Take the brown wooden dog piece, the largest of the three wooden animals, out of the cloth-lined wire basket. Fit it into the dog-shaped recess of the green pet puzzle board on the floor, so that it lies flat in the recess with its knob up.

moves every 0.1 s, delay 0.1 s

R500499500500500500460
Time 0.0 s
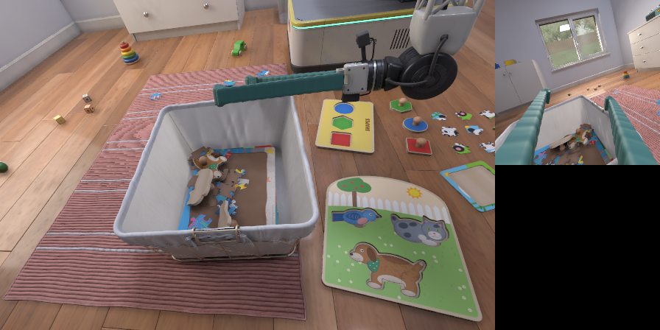C550 R476581387404513525528541587190e582444395

R497494498498502498460
R492487494495506495460
R487481491491510491500
R485479488489513487460
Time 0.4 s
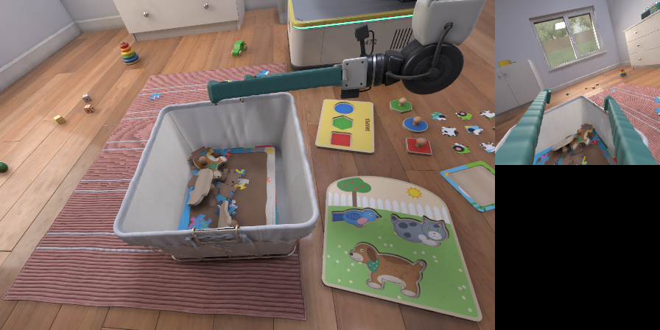C550 R474578385406517530534544583183e580440396

R484479487487514484460
R483482487486514482460
R482488487486513481460
R481493486485512480460
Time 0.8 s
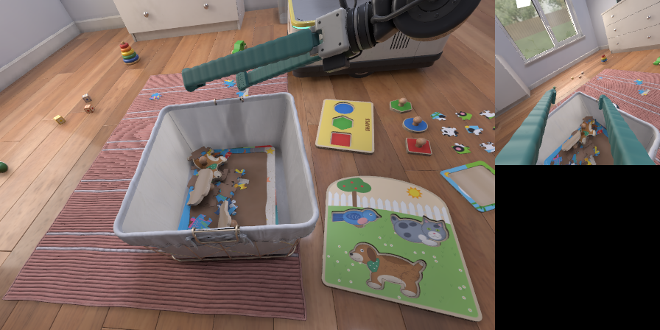C550 R467571380420543542559548565148e569420404

R479500488485511480460
R479507489484511480460
R479516492484511479460
R481521495484510479460
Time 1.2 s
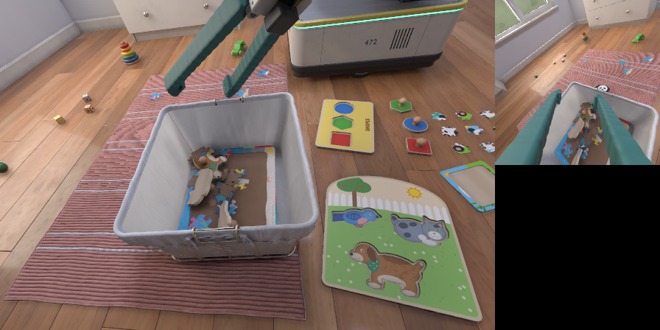C550 R459572376442571541581541542112e552405414

R483527498483509479460
R485531499482509480460
R486534501481510480466
R487538503481510481500
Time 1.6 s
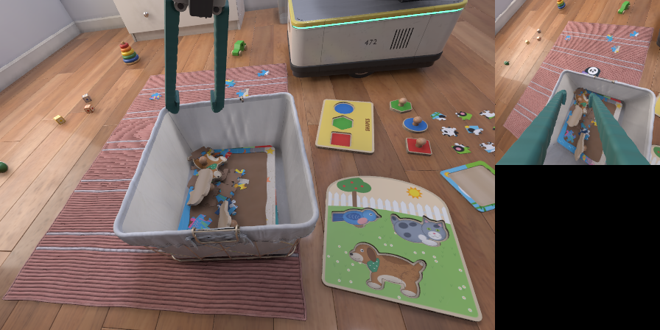C550 R452584374469591528594525522076e531400426

R487539505481511483500
R488542507483512485500
R488542508486511487500
R489543509489509490500
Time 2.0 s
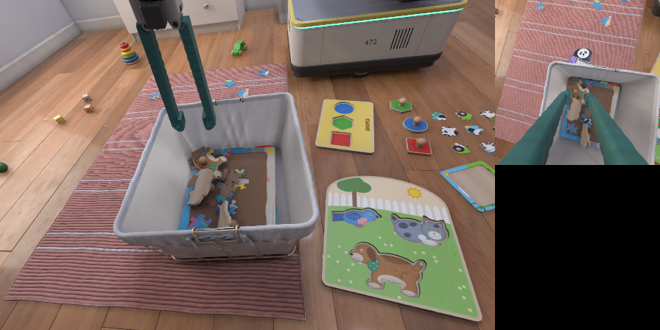C550 R446600376492599508600508501055e510401438

R491542510493506494500
R492541510497503497500
R493537508
R493532507
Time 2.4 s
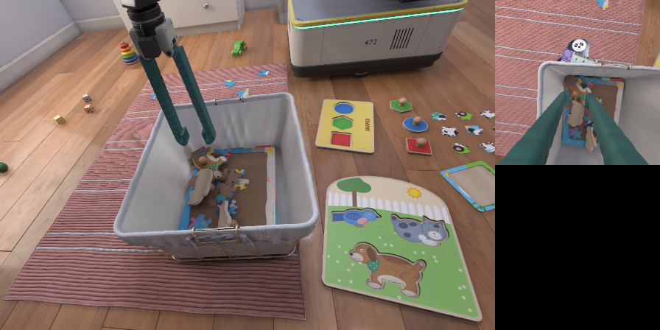C550 R442617380500600501600500494055e497411442

R495524505
R497516504
R498507503
R499502502
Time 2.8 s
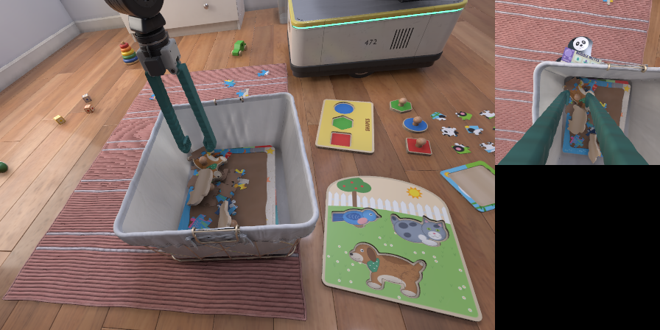C550 R440626381500600500600500494055e493419442

hold
hold
R500509496
R501518493
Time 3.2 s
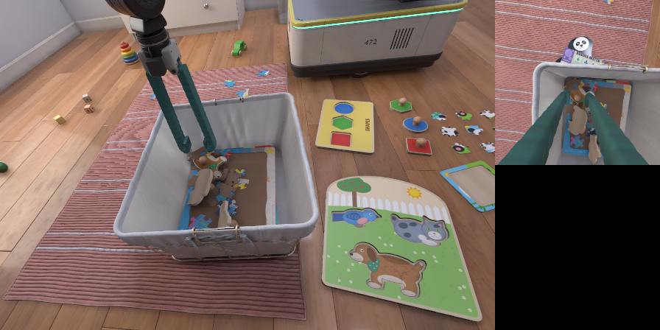C550 R440626382500600500600500494055e492420442

R501524494
R500521495
R500520497
R501519499499500500460
